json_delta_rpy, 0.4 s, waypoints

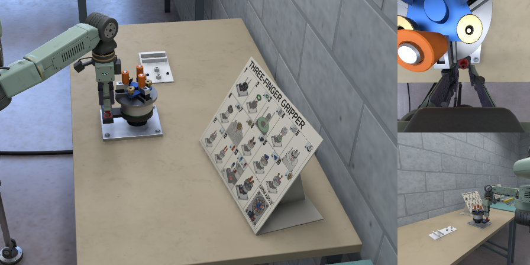R 604 -57 105, 0 0 -100, 25 -97 0, 22. Base. Camera 982 -1629 1139, -5 81 -58, 100 8 3

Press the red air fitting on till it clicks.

{"arm": {"position": {"x": -20.7, "y": -6.0, "z": 51.1}, "rotation": {"roll": -0.1, "pitch": -0.1, "yaw": 0.0}, "grip": 0.33}}
